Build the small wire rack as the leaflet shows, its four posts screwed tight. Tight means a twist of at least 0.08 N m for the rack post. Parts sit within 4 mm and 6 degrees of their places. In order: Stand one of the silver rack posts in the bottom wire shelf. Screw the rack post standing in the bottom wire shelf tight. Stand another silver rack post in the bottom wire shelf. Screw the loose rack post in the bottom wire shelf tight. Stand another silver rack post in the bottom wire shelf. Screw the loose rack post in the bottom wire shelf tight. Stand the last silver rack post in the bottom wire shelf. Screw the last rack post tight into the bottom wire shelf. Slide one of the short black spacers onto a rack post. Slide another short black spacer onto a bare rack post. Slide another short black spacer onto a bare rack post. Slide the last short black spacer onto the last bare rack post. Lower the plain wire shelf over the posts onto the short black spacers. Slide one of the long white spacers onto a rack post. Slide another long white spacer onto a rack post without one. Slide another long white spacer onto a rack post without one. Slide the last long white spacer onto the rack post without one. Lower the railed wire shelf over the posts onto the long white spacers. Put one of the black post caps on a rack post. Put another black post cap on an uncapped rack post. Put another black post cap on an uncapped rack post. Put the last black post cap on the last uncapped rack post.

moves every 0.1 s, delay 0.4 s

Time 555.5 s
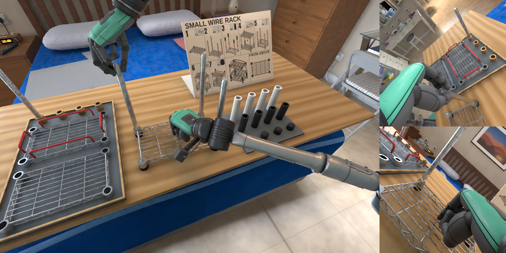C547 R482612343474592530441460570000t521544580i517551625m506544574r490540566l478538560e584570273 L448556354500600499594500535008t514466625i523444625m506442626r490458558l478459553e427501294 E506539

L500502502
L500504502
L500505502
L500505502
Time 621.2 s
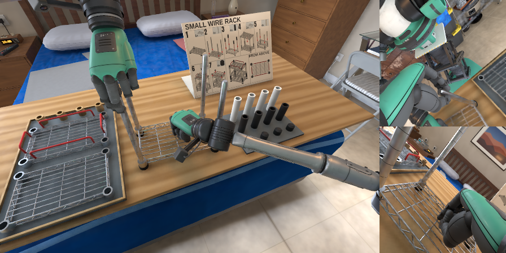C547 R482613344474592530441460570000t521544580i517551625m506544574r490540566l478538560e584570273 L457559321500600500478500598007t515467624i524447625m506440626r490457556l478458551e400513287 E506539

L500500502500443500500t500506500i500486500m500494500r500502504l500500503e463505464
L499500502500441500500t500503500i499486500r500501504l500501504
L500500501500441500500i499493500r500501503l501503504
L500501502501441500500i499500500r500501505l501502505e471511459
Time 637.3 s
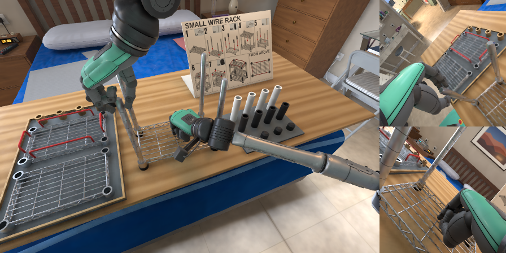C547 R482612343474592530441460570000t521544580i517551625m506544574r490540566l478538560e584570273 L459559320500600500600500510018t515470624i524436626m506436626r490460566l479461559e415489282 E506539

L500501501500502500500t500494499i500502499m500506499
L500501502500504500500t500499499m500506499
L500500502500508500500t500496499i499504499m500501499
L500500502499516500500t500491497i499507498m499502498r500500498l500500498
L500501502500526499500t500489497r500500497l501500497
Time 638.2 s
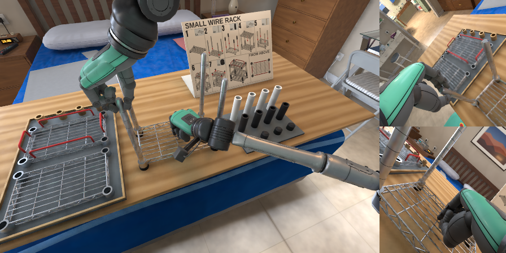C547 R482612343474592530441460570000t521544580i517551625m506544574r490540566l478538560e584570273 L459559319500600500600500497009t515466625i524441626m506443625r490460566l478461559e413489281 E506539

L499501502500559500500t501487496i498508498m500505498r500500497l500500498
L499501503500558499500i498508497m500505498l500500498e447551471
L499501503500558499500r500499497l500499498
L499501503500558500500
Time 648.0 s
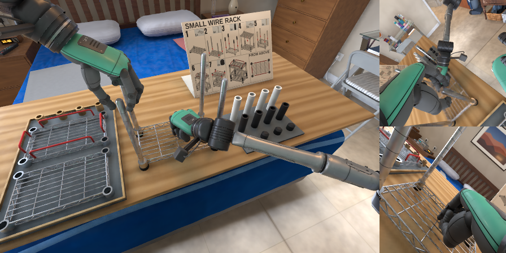C547 R482613344474592530441460570000t521544580i517550625m506544574r490540566l478538560e584570273 L458559321499600500402499481021t516471624i524435626m506435625r490459563l478460557e377518262 E506539

L500500502500446500500
L500501502500444501500l500500501
L500501502500442501500
L501501501499441501500
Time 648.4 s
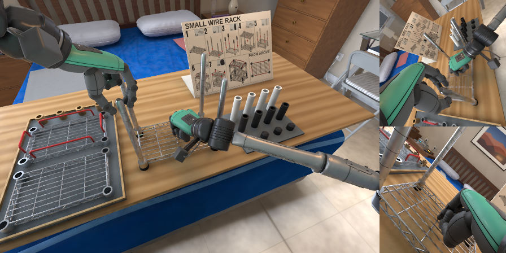C547 R482613344474592530441460570000t521544580i517550625m506544574r490540566l478538560e584570273 L458559320500600500442500419021t516471624i524435626m506435625r490459566l479460559e373520254 E506539

Ri500499499 L501501502499441501500e547459538
L501501502499441502500e553461535
L500501502499441502500e553468530
L500501501499441501500
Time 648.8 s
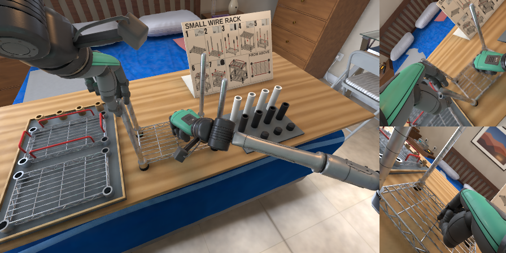C547 R482613343474592530441460570000t521544580i517550625m506544574r490540566l478538560e584570273 L458559320501600500516500401021t516471624i524435626m506435625r490459566l479461560e379510262 E506539

Ri500500499 L501501501499442501500i500501500e544486521
L501501501499452501500t500495499i499503499m500502499r500500499l500500499e537487513
L501501502499464501500t499499500i500502500m500501500l500501500e529485504
L500500502499478501500t500496499i500502499m500501500
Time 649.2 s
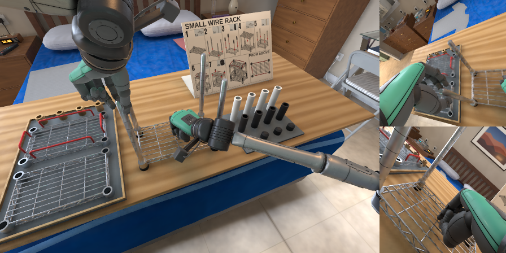C547 R481613344474592530441460570000t521544580i517550625m506544574r490540566l478538560e584570273 L458559320501600501583500444021t516471624i524435626m506435625r490459566l478460560e398495276 E506539

L500501502499488500500t500501500i500499500
L499501502499495500500i500499500r500500501l501500500
hold
hold
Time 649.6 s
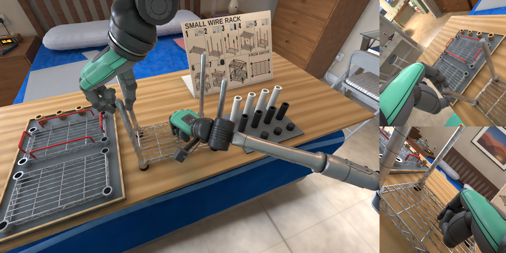C547 R481613343474592530441460570000t521544580i517551625m506544574r490540566l478538560e584570273 L459559320500600501600500503017t515469624i524437625m506436625r490459566l478461559e413489281 E506539

hold
L501501503t500497500i500504500m500504500
hold
L501501503500501500500t500497500i500504500m500504500
L500501502500502500500t500497500i500505500m500504500
L500501502500504500500t500497500i500499500m500504500
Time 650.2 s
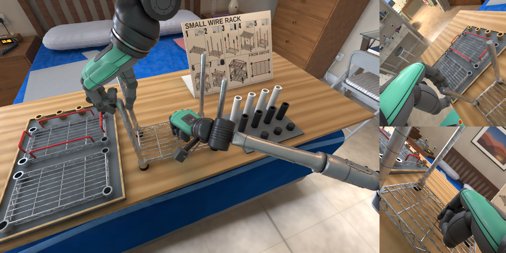C547 R482613343474592530441460570000t521544580i517551625m506544574r490540566l478538560e584570273 L459559319500600500600500509018t515470624i524436625m506436625r490459566l479461560e415489282 E506539

Ri500499499 L500501502500507499500t500499500m500499500
L500501502499515499500t500494498i499505498m500502498r500500499l500500499
L500501502499523500500t501489496i499509498m500505497r500500497l500500497e490497492
L500501501500531500500t500490497i499508498l501500497
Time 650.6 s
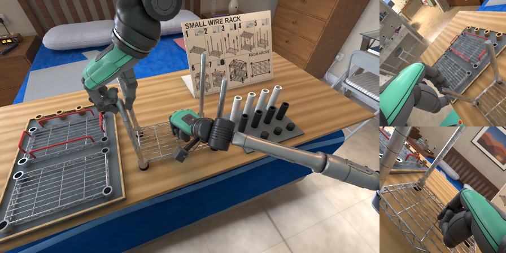C547 R482612343474592530441460570000t521544580i517551625m506544574r490540566l478538560e584570273 L459559320500600500600500508011t515466624i524440626m506441625r490459566l479461560e415489282 E506539

L500500501500536500500t500489496m500505498r500500497
L499500502500539499500r500500497l501499497
L499500502500539499500t501487496i498508498m500506498e471506483
L500500502500539500500t501486495i498509497m500507497r500500497l500500498e467515486
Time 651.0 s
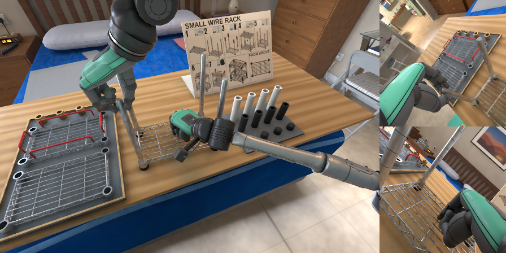C547 R482612343474592530441460570000t521544580i517551625m506544574r490540566l478538560e584570273 L459559320500600500599500489008t516464624i524440625m506442624r490459565l479461558e412489280 E506539

L500500502500538500500t501483494m500508497r500500497l500500498
L500501503500538499500t501487495i498508497m499507497l500500498e462529485
L500501503500539499500t501489497i498506498m499505498r500499497l500499498e462536483
L500501502500539500500t501489496
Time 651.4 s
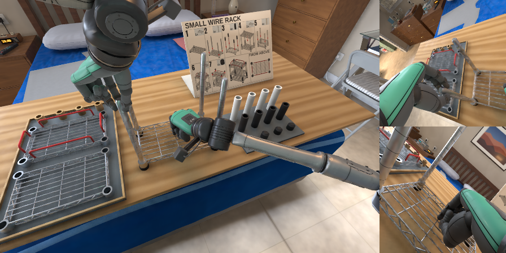C547 R482612343474592530441460570000t521544580i517551625m506544574r490540566l478538560e584569273 L459559319501600500580500440007t516464624i524441625m506442624r490460561l479460555e402490274 E506539

L499501502500539500500i499506498l500499499
L499500503500539500500r500499499l500499499
L500500503500539499500
L500501503500538500500t500488496m501503498r499499499
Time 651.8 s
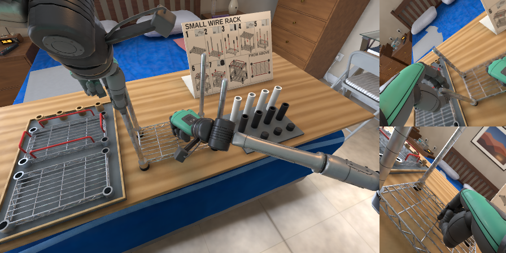C547 R482613344474592530441460570000t521544580i517551625m506544574r490540566l478538560e584570273 L459559320500600500538500407007t516464624i524441625m506443624r490459558l479460552e388501269 E506539

L500501503500539500500r499499499l500499500
L500501503499539500500t500486495i499507497m500504498
L500501503499539499500t501484494i499508497m500506497
L500501503500539499500t501482493i498508497e500503499
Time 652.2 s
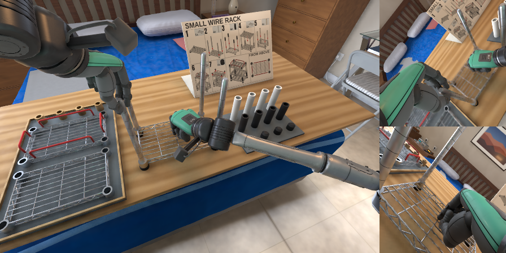C547 R482612344474592530441460570000t521544580i517551625m506544574r490540566l478538560e584570273 L459559320500600500484500401007t516465624i524441625m505443624r490458557l478459551e376514260 E506539

L500500503500539500500
L501500503500539500500
L501501503499540500500t501483494m499507497
L501501503499540500500
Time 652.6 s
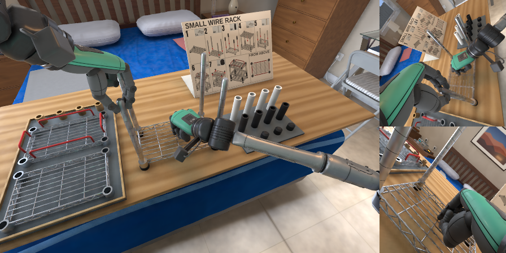C547 R482612344474592530441460570000t521544580i517551625m506544574r490540566l478538560e584570273 L459559320500600500435500424007t515465624i524442625m506443624r490457556l478458551e373522255 E506539

L501501503499540500500e513491523
L501501502499539500500t498483493i499510496m500504498
L501501502499539500500
L501501502499540500500e521491528
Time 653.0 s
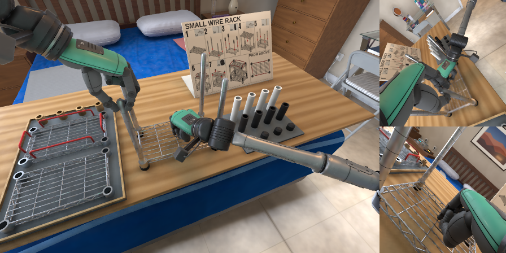C547 R482613344474592530441460570000t521544580i517551625m506544574r490540566l478538560e584570273 L459559320500600500405500468007t517465624i523441625m506443624r490457556l478458551e374521259 E506539

L501500501500540500500t494484494m500502499
L501500501500540501500
L501500501499539501500t491485494i497512496
L501500501499531501500e522494521
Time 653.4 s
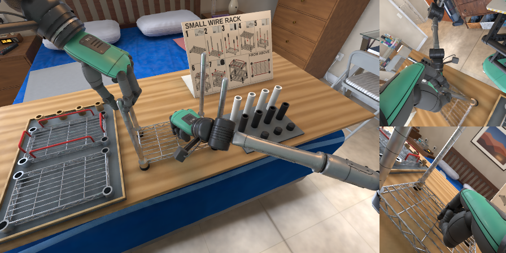C547 R482612344474592530441460570000t521544580i517551625m506544574r490540566l478538560e584570273 L459559321500600500402500521005t520463623i524441625m505446623r490457556l478458551e380518268 E506539

L500501502500500500500t489487495m501500500
hold
hold
hold
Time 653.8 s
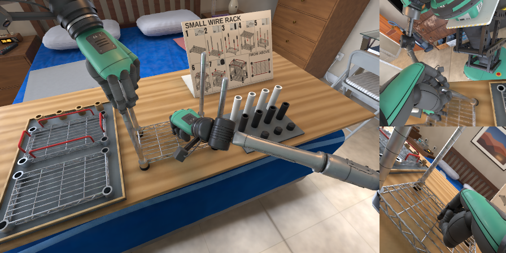C547 R482612343474592530441460570000t521544580i517551625m506544574r490540566l478538560e584569273 L459559321501600501427500569003t522461623i524440625m505447623r490457556l478458551e389516278 E506539

hold
Lt498488495
L499501501500498500500t502495498i499506498
L499501502500495500500t504502501i500499500m500499500
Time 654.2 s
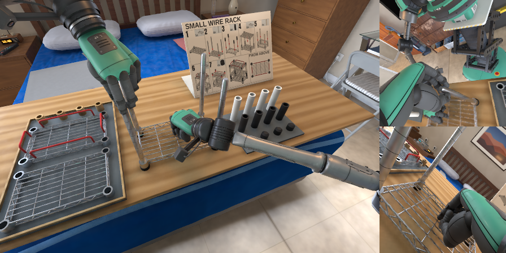C547 R482613344474592530441460570000t521544580i517551625m506544574r490540566l478538560e584570273 L459560321502600501427500568004t517462623i524439626m506446623r490457556l478458551e389516279 E506539

L499501502500486500500t504502501i500498500m500498500
L499501502500475501500t503503501i499498500m500497500
L498501501500459501500t502503500i500498500m500497500
L499500501500450500500t501504500i500497500m500496501
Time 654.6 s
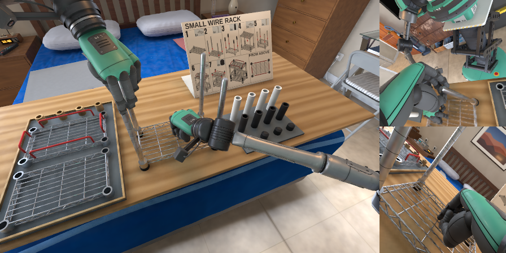C547 R482613344474592530441460570000t521544580i517551625m506544574r490540566l478538560e584570273 L459560321501600501426500568002t510461622i524439626m506447623r490457556l478458551e389516278 E506539

L499500501500454499500t501506500i500496499m500493501r500502503l500500502e476507465
L500500501500464499500t501504501i499500500r500502506l501502505
L501500502500477499500t501503501m500496501r500500505l500502503
L501500502500488500500t501501501r500500503l501502505
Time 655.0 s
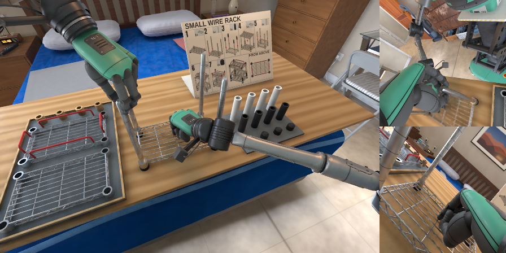C547 R482613343474592530441460570000t521544580i517551625m506544574r490540566l478538560e584570273 L459560321499600501408499540009t513464623i524436626m506444623r490457556l478458551e383517272 E506539

L500501502500495500500t501501501m500499501r500500502l500500503
Lr500500502
Lr500500502l500500502
Lr500500502l501501502
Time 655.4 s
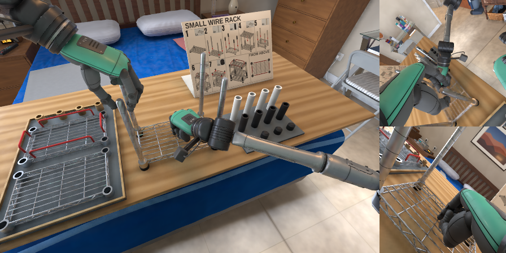C547 R482612343474592530441460570000t521544580i517551625m506544574r490540566l478538560e584570273 L459559321500600501401500488018t514470624i524434626m506437624r490459561l478460555e376520262 E506539

L499501502t500496500i500504500m500503500r500501503
Lt500494500i500507500m500505500
Ri501498499 L499501501499501500500t500494500i500507500
Lt500494500i500507500m500505500
L500501501500502500500t501499499i500502499m500505500
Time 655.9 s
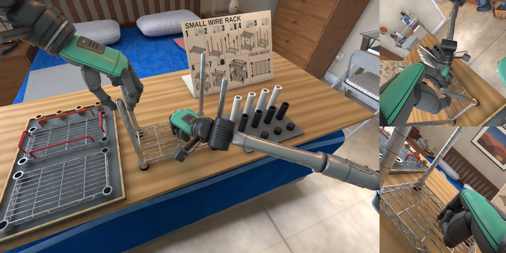C547 R482612343474592530441460570000t521544580i517551625m506544574r490540566l478538560e584569273 L459559321500600502401500484020t515471625i524435626m506436625r490459564l478460559e375520261 E506539

Ri500498499 L500501501500505500500t501500499m500505500
L500501502500509500500m500505500
L499501502499515500500t501497499i499504499m500500499
L499501502499520500500t501487497i499508498m500503498r500500498l500500499
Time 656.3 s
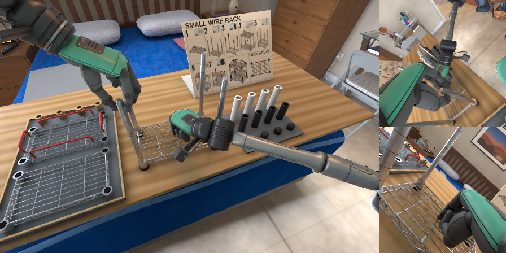C547 R482612343474592530441460570000t521544580i517551625m506544574r490540566l478538560e584569273 L458559320500600501401500484010t514466625i524440627m506441625r490460566l479461560e375520261 E506539

L500501502500523500500t502479493i498512496m500507496r500500497l500500497
L500501502500524500500t502479492i497514495m500509495l501500497e512493517
L500501502500524500500t501483494i497512496m500506497r500500497
L500500502499524500500t499483494i497513495r500500497l501499497
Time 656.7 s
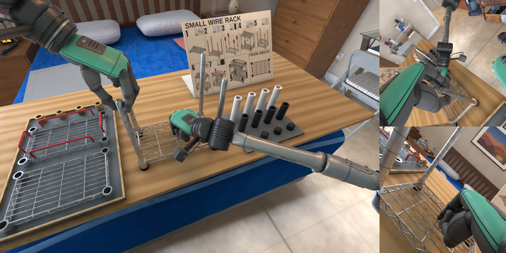C547 R481612343474592530441460570000t521544580i517551625m506544574r490540566l478538560e584570273 L459559320500600501400500496009t515467625i524440626m506446626r490460566l479461560e376520263 E506539

L500500502499524500500t498480492i498515494m499506497
Ri500499499 L500501502500523500500t498478491i497516494r500500497l500500498
L500500502500517500500t498477491i497517494r500499497l500500498
L500500502500512500500l500500498e508496508
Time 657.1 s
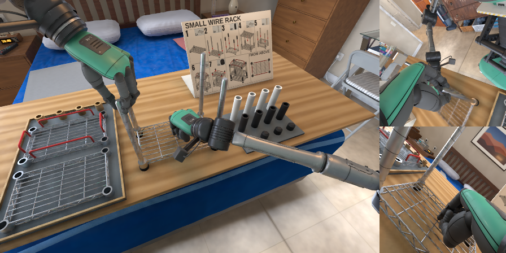C547 R481612343474592530440460570000t521544580i517550625m506544574r490540566l478538560e584569273 L459559320501600501404500529005t517464624i524440626m506447624r490460563l479461557e381518269 E506539

L500500502500509500500t497478491i497518493r500499498l500499498
Ri500500499 L500501502500499500500
Lt496479491r500499498l500499499
hold
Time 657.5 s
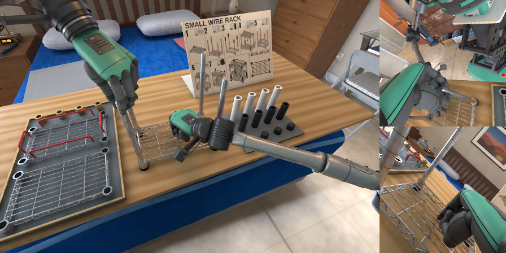C547 R481612343474592530440460570000t521544580i517550625m506544574r490540566l478538560e584569273 L459559320501600501417500556003t518463624i524440626m506449624r490460559l479460554e385517275 E506539

hold
Lt495479491r500499499l500499499
Lt496483493i496514495m500503498
L500500502500498500500t498494498i499505498m500501499l501500500
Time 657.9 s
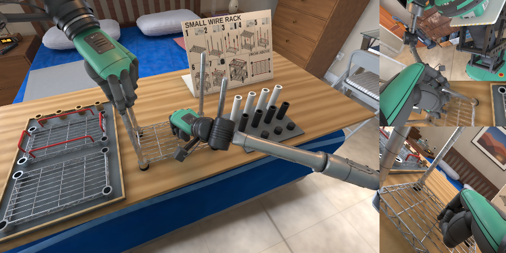C547 R482612343474592530440460570000t521544580i517550625m506544574r490540566l478538560e584569273 L459559320501600501419500558002t518463624i525440626m505449624r490459557l478459552e386516276 E506539

L500500502500496500500t500501500i500499500m500499500r500501501l500501501
L500501502500493500500t500501500m500499500
Ri500501500 L500501502499492500500t500501500i500499500m500498500
L500501501499492500500t500502500i500498500m500497500
L500501502500494500500t499505499i499496499m500493500l501500501
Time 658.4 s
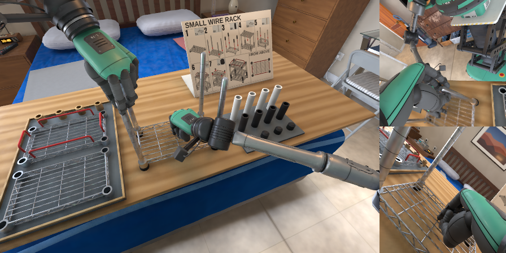C547 R482612343474592530440460570000t521544580i517550625m506544574r490540566l478538560e584569273 L459559320501600501418500557004t518463624i525439626m505449624r490458556l478458551e386516275 E506539

Lt498511500i499493499m500485501r500501502l500500503
L499500502500499500500t498508500i499495499m501483501r500501506l501501503
Lt498504500i499498499m501492501r500500504l501503504
Lt499500500i499501500r500500503l501502503
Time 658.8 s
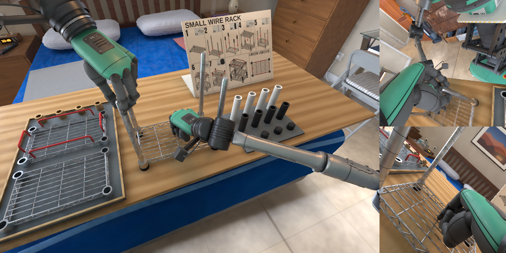C547 R482612343474592530440460570000t521544580i517550625m506544574r490540566l478538560e584569273 L459559320501600501412500548009t518466624i526437627m505446623r490459557l478459552e384517274 E506539

R502515500 Lr500500502l501501503
R502509500 L500495502r500501503
R502500500 L500489502t499500500r500500502
R502489501 L500481502r500500502l500500501
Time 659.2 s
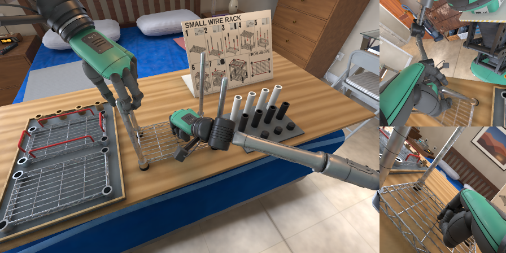C547 R482612343474592530440460570000t521544580i517551625m506544574r490540566l478538560e584569273 L459559320501600501411500546027t516474624i524432625m506431625r490460562l479461556e384517273 E506539

R501477500 L500477501
R500473499i500501500 L501478499
R500479499i500501500 L500484499l500499501
R500489500i500501500 L500492500
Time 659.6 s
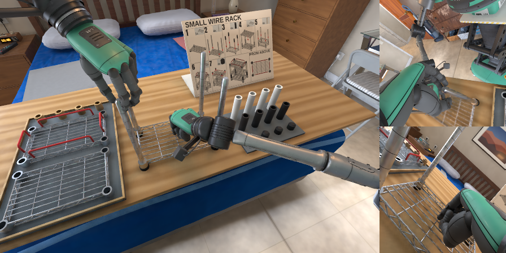C547 R482611342475593529440462571000t521544580i517549625m506544574r490540566l478538560e584569273 L459556320501600501411500546026t515474624i524433626m506432625r491460565l479462558e384516272 E506539

Ri500501500
Ri500501500 L500500500
Ri500501500 L500500500
Ri500501500
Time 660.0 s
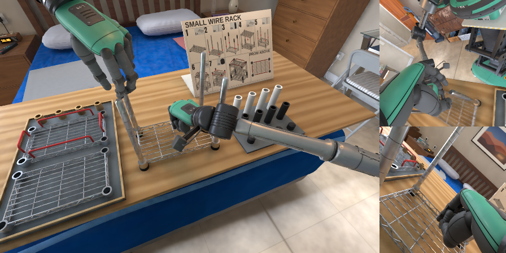C547 R482603342476593529440462571000t521544580i518546624m506544574r490540566l478538560e586564275 L459548320501600501411500546026t515474624i524433626m506432625r490460566l479461559e385515273 E506539

Ri500501500
L500500499
Ri500501500 L500500498
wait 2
Ri499500500
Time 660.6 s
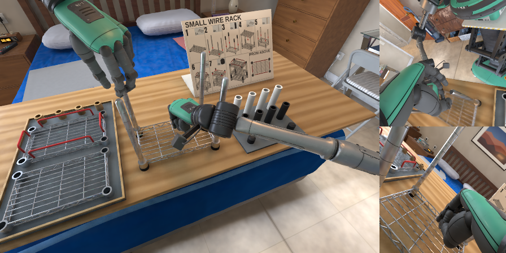C547 R482602342476593528440463571000t521544580i518545623m506544574r490540566l478538560e586563275 L459548320501600501411500546026t515474624i524433626m506432625r490460566l479461560e385514273 E506539

hold
Ri500502501 Li500499500m500501500
Ri500502501 Lt500508502i499490502m499509495
Ri500502501 Lt500521502i497476502m499521479
Ri499502501 Lt500532500i495469499m499522464
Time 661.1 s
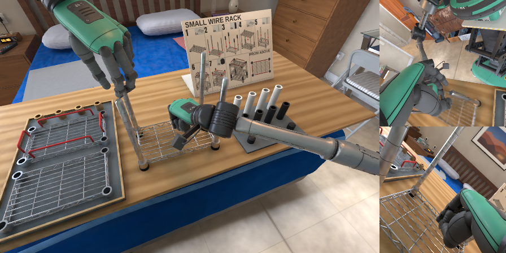C547 R482602342476593528440463571000t521544580i518544623m506544574r490540566l478538560e586563275 L459548320501600501411500546026t515474624i524433626m506432625r490460566l479461560e385514272 E506539

Lt501530497i495473496m500511462
Lt500519497m501503473
Lt500508498i496494498m501502490
Lm501501494
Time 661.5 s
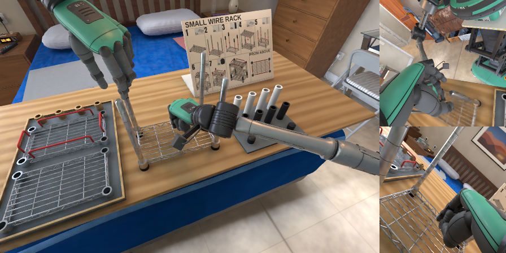C547 R482602342476593528440463571000t521544580i518547624m506544574r490540566l478538560e586563275 L459548320501600501411500546040t515488626i522415628m506449610r490460566l479461560e385514272 E506539

hold
Rt500500501i500503501
Rt499499515i498516504
Rt497484536i497531504
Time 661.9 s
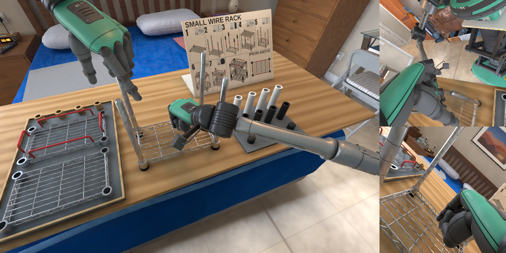C547 R482602342476593528440463571000t521544580i517547624m506544574r490540566l478538560e586563275 L459548320501600501411500546071t515512623i516394624m506457577r490460566l479461560e385514272 E506539

Rt495456541i498548500
Rt496451527l501501499
Rt497463507i500529495
Rt499481498
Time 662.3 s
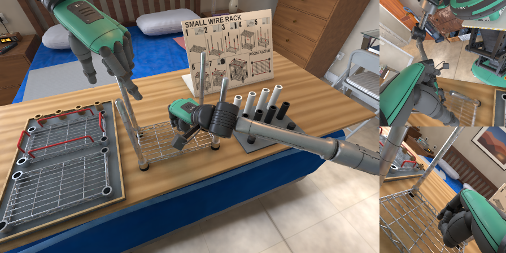C547 R482602342476593528440463571000t521544590i516556627m506544574r490540566l478538560e586563275 L459548320501600501411500546072t515512623i515394624m507456574r490460566l479461560e385514272 E506539

hold
hold
hold
hold
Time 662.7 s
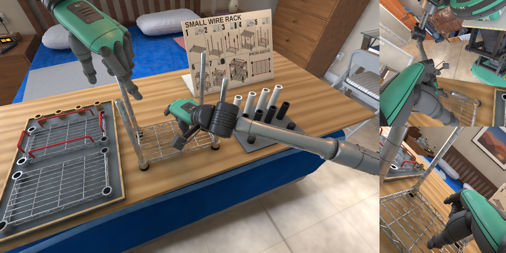C547 R482602342476593528440463571064t516494625i515602625m506544574r490540566l478539559e586563275 L459548320501600501411500546072t515512623i515394624m507456574r490460566l479461560e385514272 E506539

R502496491499502501500t499509501i500495501 L494499500t500495501i500505501
R504492480499503502500t499515501i500490501 L486498499t500490502i500510502
R506488467498505503500t500515501i501488501 L477496499t500487501i500511501e491501488
R507485458497506503500t500512500i500487500 L470495498t500487500i500513500
R509482452496507504500t500512500i500487500 L464495498t500490500i500512500
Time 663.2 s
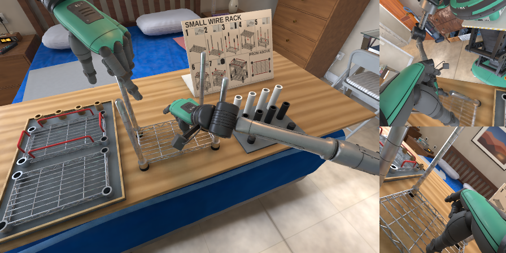C547 R482602342476593528440463571071t515488623i515605624m506544574r490540566l479539559e586563275 L459548320501600501411500546072t515512623i515394624m507456574r490460566l479461560e385514272 E506539

R511480449496508504500t500513500i500487500 L459496498t500489500i500512500
R518480451495510505500t500502500i500498500 L457497499t500488500i500511500
R527482458494511506500t501511499i501489500m500500498r500500498l500500499 L456497499t500494500i500505500
R540486477494511506500t500499500i500497500m501500500r500500499l501500500 L456498498t500501500e491504484
